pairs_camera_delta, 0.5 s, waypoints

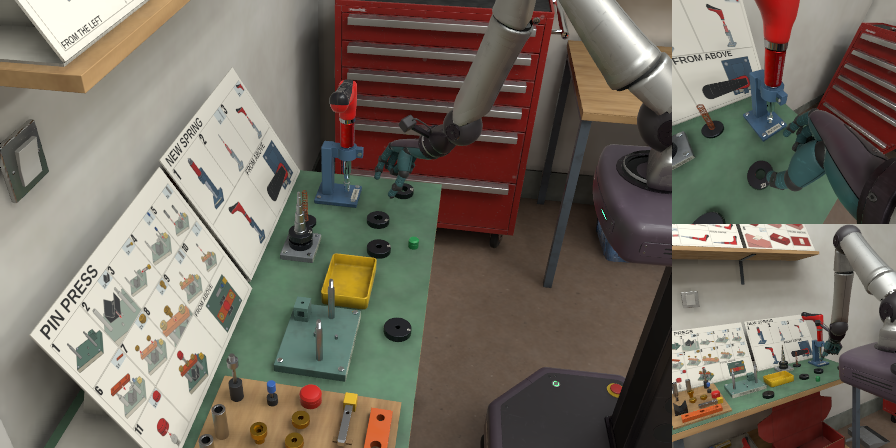R 108 -90 1505, -43 81 40, -35 -56 75, 41, tips 15 8 124, 15 85 126, 6 44 74, -10 41 66, -21 39 59. Camera 895, 0 -81 -59

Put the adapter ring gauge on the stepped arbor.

position x=+52 y=-22 z=+84 rotation rx=-0.6 ry=-1.7 rz=-0.1 grip=-1 thumb thumb_x=+0 thumb_y=+0 thumb_z=+0 index index_x=+0 index_y=+0 index_z=+0 middle middle_x=+0 middle_y=+0 middle_z=+0 little little_x=-1 little_y=+0 little_z=+0
